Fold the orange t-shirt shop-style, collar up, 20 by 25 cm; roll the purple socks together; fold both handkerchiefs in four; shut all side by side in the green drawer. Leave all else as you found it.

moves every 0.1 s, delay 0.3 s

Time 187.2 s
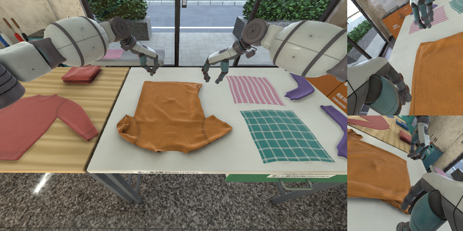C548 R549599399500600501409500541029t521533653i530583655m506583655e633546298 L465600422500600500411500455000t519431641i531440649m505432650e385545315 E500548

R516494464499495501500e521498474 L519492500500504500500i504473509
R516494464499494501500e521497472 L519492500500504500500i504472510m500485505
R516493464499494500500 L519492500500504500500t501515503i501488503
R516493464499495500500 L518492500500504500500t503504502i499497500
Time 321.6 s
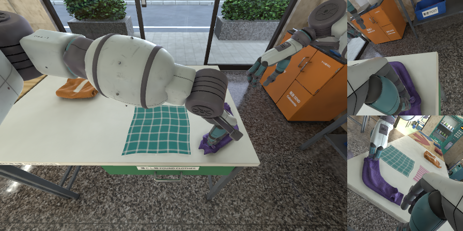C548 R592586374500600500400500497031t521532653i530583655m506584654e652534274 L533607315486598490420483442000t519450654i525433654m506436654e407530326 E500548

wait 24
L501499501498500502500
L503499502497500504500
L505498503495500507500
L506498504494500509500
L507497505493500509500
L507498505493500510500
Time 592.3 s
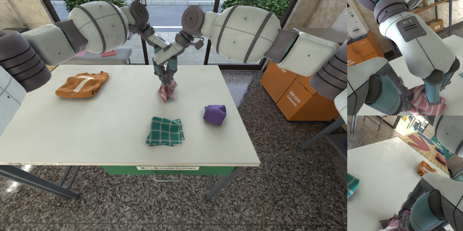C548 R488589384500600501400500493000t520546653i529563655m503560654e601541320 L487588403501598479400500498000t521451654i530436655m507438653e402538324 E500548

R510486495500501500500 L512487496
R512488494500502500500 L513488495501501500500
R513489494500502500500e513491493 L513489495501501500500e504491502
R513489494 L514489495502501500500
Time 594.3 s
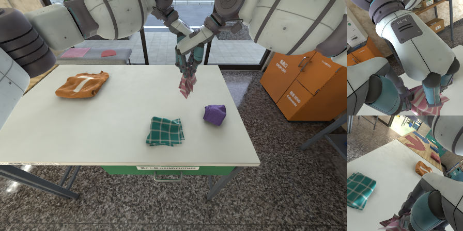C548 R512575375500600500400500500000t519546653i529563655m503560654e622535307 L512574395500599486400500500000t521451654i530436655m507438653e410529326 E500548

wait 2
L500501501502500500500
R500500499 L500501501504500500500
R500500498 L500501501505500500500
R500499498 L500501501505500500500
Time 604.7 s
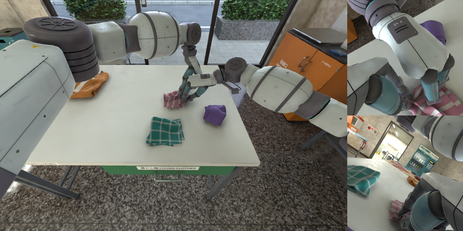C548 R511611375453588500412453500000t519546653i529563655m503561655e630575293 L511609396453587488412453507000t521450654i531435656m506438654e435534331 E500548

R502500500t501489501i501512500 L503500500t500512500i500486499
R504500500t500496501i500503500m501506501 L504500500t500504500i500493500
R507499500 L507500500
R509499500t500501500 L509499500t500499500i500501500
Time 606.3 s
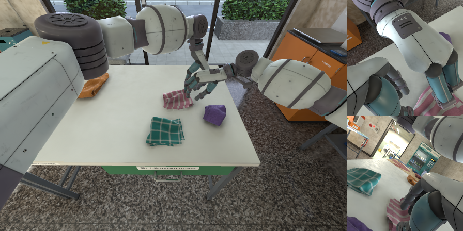C548 R521604375457590500410457500027t522534653i530582654m506582654e635569290 L520603397457590488410458506028t521466653i530418654m506418654e441532332 E500548

R498488499500500497500 L496488504500499497500
R498488499500500497500 L496489504500499497500
R498489499500500497500 L497490503500500497500
R499491500500500498500 L498492502
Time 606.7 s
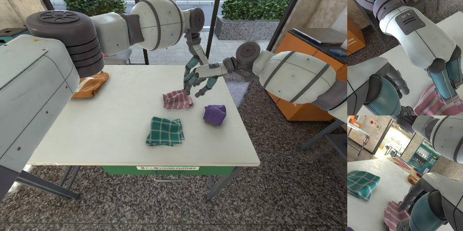C548 R520599374461592500408461500027t522534653i530582654m506582654e635565291 L519598399462591488408462506028t521466653i530418654m506418654e439531331 E500548

R500494500500500499500 L499494502500500499500
R500497500500500499500e501493501
hold
hold
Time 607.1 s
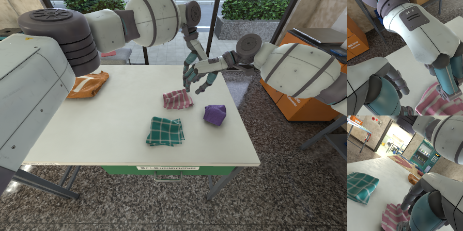C548 R520595374465594500406465500027t522534653i530582654m506582654e635562293 L518593400465593487406466505028t521466653i530418654m506418654e437530331 E500548

hold
R501498496500501500500 L493500498
R502496493499503499500 L485499496499500501500e487494499
R502494490500505499500 L478498495
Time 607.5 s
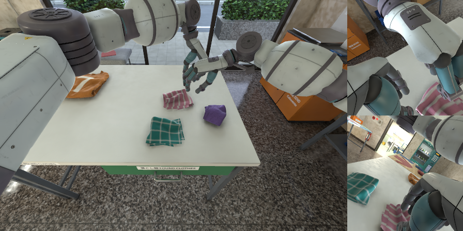C548 R520594374466594500406466500027t522534653i530582654m506582654e635560293 L518593400466593487406466505028t521466653i530418654m506418654e436530331 E500548

R502493488500506499500 L476498493499500501500
R503493486500507499500 L472499493499500502500
R503493486499507498500 L471498492499500502500
R503492485499506498500 L471498492498500502500e476494495
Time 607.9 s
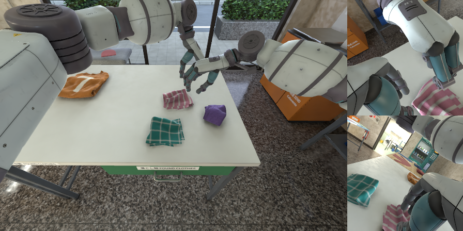C548 R520592371467594502406467504027t522534653i530582654m506582654e637559291 L512592399465593487406465505028t521466653i530418654m506418654e431528331 E500548

R503492485500506499500 L470499492498500502500
R503492486500507499500 L471500492499500502500
R503493486499507498500 L471503490499500502500
R503492486499507498500 L474507489
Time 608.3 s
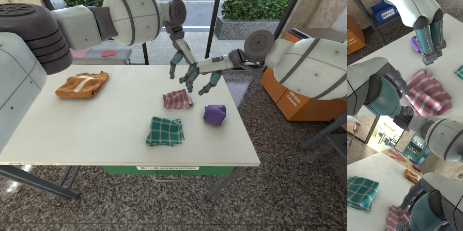C548 R522590366470595504406469514027t522534653i530582654m506582654e643555285 L500592395462591486407463506028t521466653i530418654m506418654e420527329 E500548

R503492486500507498500 L477512487499500501500
R503493487500506499500 L481515486e478503493
R502493488500505499500e508490491 L486515487e482502493
R502495491500504499500 L490513489
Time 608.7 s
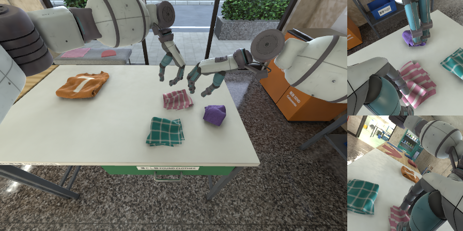C548 R523587360472596507407472524027t522534653i530582654m506582654e648551280 L487593391460590485408461507028t521466653i530418654m506418654e408528326 E500548

R502496494500503499500 L492510492
R501498496 L495506496
R501499499499501500500
hold
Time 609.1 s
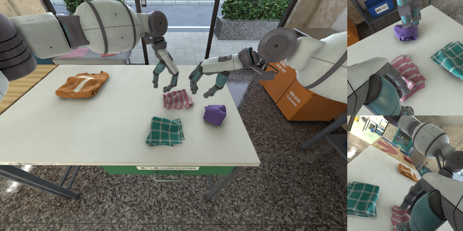C548 R524583355475596509409473531027t522534653i530582654m506582654e651547275 L481599386459590485409460507028t521466653i530418654m506418654e400529323 E500548

R500501501500500500500
hold
R500500500 L501502500
L502504499
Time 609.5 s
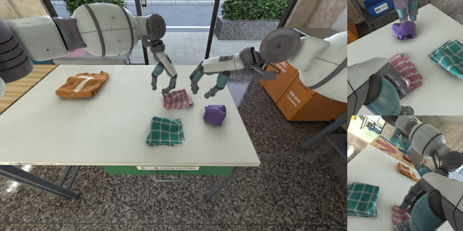C548 R525583354475597509409474533027t522534653i530582654m506582654e652546274 L480601384460590484409460507028t521466653i530418654m506418654e398530322 E500548

L502506499
L502507500
L503508500
L503509499
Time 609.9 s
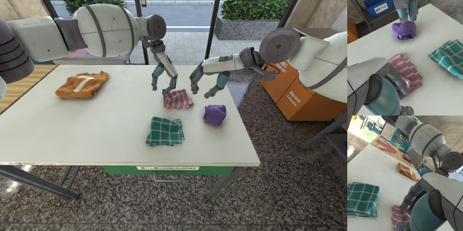C548 R525583354476597509409474533027t522534653i530582654m506582654e652547275 L480601384460590484409460507028t521466653i530418654m506418654e399530322 E500548

L503509499
L503508499
L503508500
L503508502
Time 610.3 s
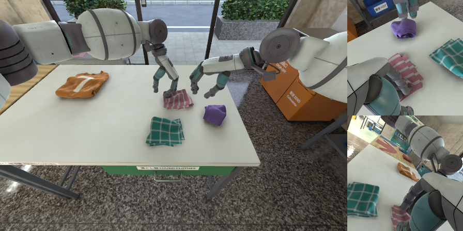C548 R525583354476597509409474533027t522534653i530582654m506582654e652547274 L481605384460590484409460507028t521466653i530418654m506418654e399532323 E500548

L502506505
L502503507e506499502
L501501508
L501499509
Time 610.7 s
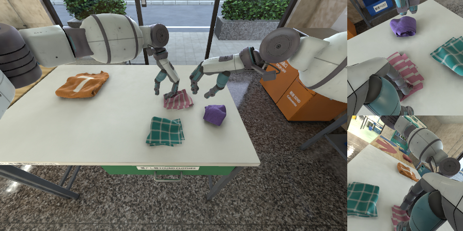C548 R525583354476597509409474533027t522534653i530582654m506582654e652547275 L482608384459590484409460507028t521466653i530418654m506418654e401534323 E500548

L501500509
L501500509
L500500508
L500500507
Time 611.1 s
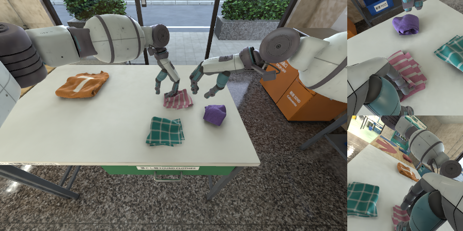C548 R525583354476597509409474533027t522534653i530582654m506582654e652546275 L483609388460590484409460507028t521466653i530418654m506418654e403534325 E500548

L500500505
L500500504
L500500503
hold
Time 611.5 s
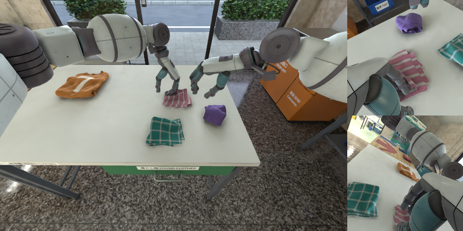C548 R525583354476597509409474533027t522534653i530582654m506582654e652546274 L483609391460590484408460507028t521466653i530418654m506418654e406535325 E500548

hold
hold
hold
R494502503501500500500
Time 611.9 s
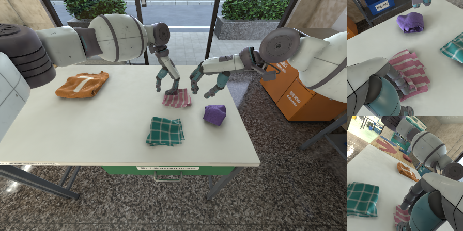C548 R525583354476597509409474533027t522534653i530582654m506582654e652547274 L483609392460590484409460507028t521466653i530418654m506418654e407535326 E500548

R487505507502499501500
R480508510502498501500
R476509512503498501500
R474509513504498502500e486505519
R474509514504498502500
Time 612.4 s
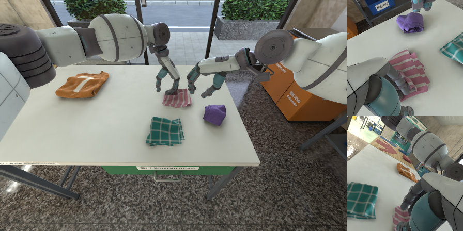C548 R521584356475596510409473532027t522534653i530582654m506582654e650547277 L483609392460590484409460507028t521466653i530418654m506418654e407535326 E500548

R473509514504498502500
R473510514504498502500
R473511514504498502500
R473510514504498501500
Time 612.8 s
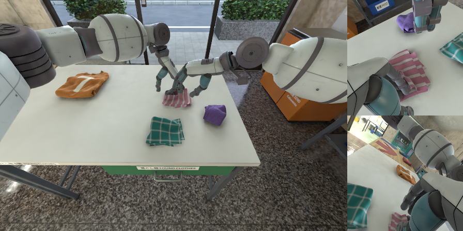C548 R510588362472595514409469527027t522534653i530582654m506582654e644550285 L483609392460590484409460507028t521466653i530418654m506418654e407535326 E500548

R473510515504499501500e480506519
R473511515504499502500e481507517
R475513514504498502500e482509515
R478517514503498501500 L500500500
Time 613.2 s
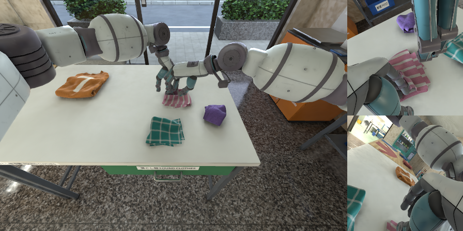C548 R498592368470594518409466523027t522534653i530582654m506582654e635555294 L483609392459590484409460507028t521466653i530418654m506418654e407535326 E500548

R484519512502499501500
R489521510
R494518508
R496514506
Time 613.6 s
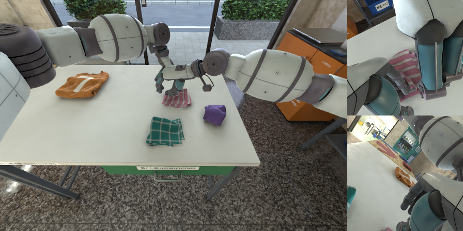C548 R488599374467592521409463519027t522534653i530582654m506582654e627559301 L483609392460590484409460507028t521466653i530418654m506418654e407535326 E500548

R498509504
R499506501
R500506500
R500507500
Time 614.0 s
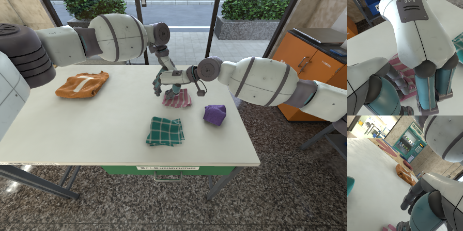C548 R485606378467592522409463519027t522534653i530582654m506582654e623564303 L483609392460590484409460507028t521466653i530418654m506418654e407535326 E500548

R500508500
R500508501
R500508501
R500508500e500500500
